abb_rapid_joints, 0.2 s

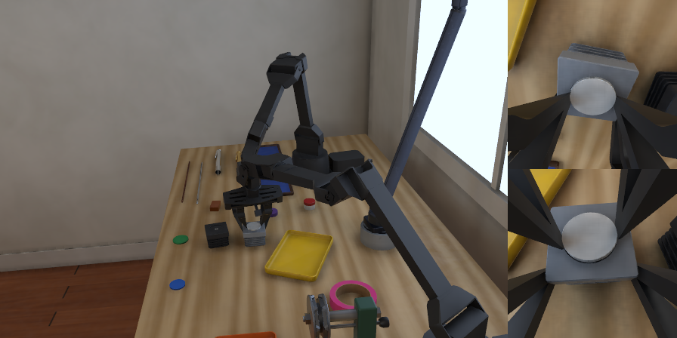R joints 44 14 121 60 27 89, 321 -108 30, 6 61 -79, 99 -11 -1, 59. L joints 62 46 51 9 67 -29, 324 -82 60, 1 -31 -95, 100 2 0, 37. Camera 456 1008 689, -12 -91 -40, -99 16 -6
T_ROB_R: MoveAbsJ [43.9,14.4,120.8,60.4,27.0,89.4], vmax, fine, tool0;
T_ROB_R: g_MoveTo 59.1;
T_ROB_L: MoveAbsJ [61.8,46.4,50.7,8.6,67.1,-29.4], vmax, fine, tool0;
T_ROB_L: g_MoveTo 37.1;

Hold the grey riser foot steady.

T_ROB_R: g_MoveTo 54.6;
T_ROB_L: MoveAbsJ [61.8,46.4,50.9,8.7,67.0,-29.4], vmax, fine, tool0;
T_ROB_L: g_MoveTo 35.0;
